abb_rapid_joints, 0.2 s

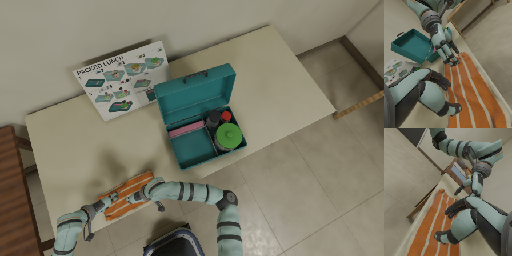R joints 60 44 -42 104 99 -78 3, 502 -50 841, 2 6 -100, 22 97 6, 42, tips 13 12 104, 18 66 105, 4 66 105. L joints 53 30 -24 98 93 -97 7, 539 63 842, 2 -6 -100, -34 94 -6, 42, tips 13 -12 104, 18 -66 105, 3 -67 105. Torso joints 172. Base. Camera 426 -231 1823, 27 -18 -95, -44 -90 5
T_ROB_R: MoveAbsJ [60.0,43.8,-42.0,104.4,99.2,-78.0,3.3], vmax, fine, tool0;
T_ROB_R: g_MoveTo 41.6;
T_ROB_R: Set_thumb [12.5,12.1,104.1];
T_ROB_R: Set_index [17.9,66.2,105.3];
T_ROB_R: Set_middle [3.9,66.4,105.3];
T_ROB_L: MoveAbsJ [53.0,29.9,-23.6,97.9,93.0,-96.6,6.9], vmax, fine, tool0;
T_ROB_L: g_MoveTo 42.0;
T_ROB_L: Set_thumb [12.6,-11.9,104.1];
T_ROB_L: Set_index [17.6,-66.3,105.1];
T_ROB_L: Set_middle [3.3,-66.9,105.4];
Set_torso [172.1];
Set_base [0.0,0.0,0.0];

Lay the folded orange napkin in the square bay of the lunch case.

T_ROB_R: MoveAbsJ [63.8,39.1,-44.9,98.5,102.9,-80.8,-2.2], vmax, fine, tool0;
T_ROB_R: g_MoveTo 42.0;
T_ROB_R: Set_thumb [12.7,11.9,104.1];
T_ROB_R: Set_index [17.9,66.4,105.3];
T_ROB_R: Set_middle [3.9,66.5,105.3];
T_ROB_L: MoveAbsJ [58.7,25.8,-25.6,86.7,95.9,-97.7,-2.8], vmax, fine, tool0;
T_ROB_L: g_MoveTo 42.4;
T_ROB_L: Set_thumb [12.7,-11.7,104.1];
T_ROB_L: Set_index [17.6,-66.5,105.1];
T_ROB_L: Set_middle [3.3,-67.0,105.4];
Set_base [0.0,0.2,0.0];
